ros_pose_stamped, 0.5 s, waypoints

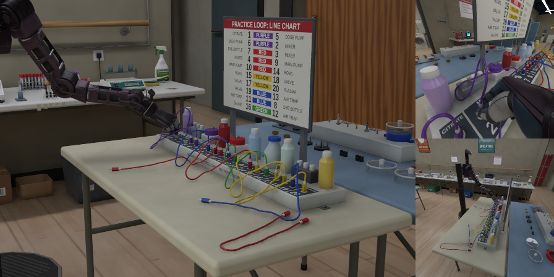R 481 -537 71, 63 -5 -78, -7 -100 1, 1, tips 12 30 105, 13 49 106, 6 38 52, -8 36 47, -18 35 43. Base. Camera -1297 -1733 526, 84 50 -22, 51 -86 0
pose: {position: {x: 0.4807, y: -0.5367, z: 0.0715}, orientation: {x: 0.942, y: -0.029, z: 0.333, w: 0.015}}
gripper: {position: 0.0011}
thumb: {thumb_x: 0.0123, thumb_y: 0.0298, thumb_z: 0.1048}
index: {index_x: 0.0131, index_y: 0.0488, index_z: 0.1056}
middle: {middle_x: 0.0058, middle_y: 0.0381, middle_z: 0.0524}
ring: {ring_x: -0.0085, ring_y: 0.0359, ring_z: 0.0469}
little: {little_x: -0.0183, little_y: 0.0353, little_z: 0.0430}
base: {forward: 0.0000, left: 0.0000, turn_left: 0.000}

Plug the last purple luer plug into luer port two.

pose: {position: {x: 0.4805, y: -0.5366, z: 0.0649}, orientation: {x: 0.945, y: -0.030, z: 0.326, w: 0.015}}
gripper: {position: 0.0003}
thumb: {thumb_x: 0.0142, thumb_y: 0.0447, thumb_z: 0.0996}
index: {index_x: 0.0155, index_y: 0.0344, index_z: 0.1002}
ring: {ring_x: -0.0086, ring_y: 0.0360, ring_z: 0.0466}
little: {little_x: -0.0180, little_y: 0.0353, little_z: 0.0431}
base: {forward: -0.0001, left: 0.0000, turn_left: 0.000}
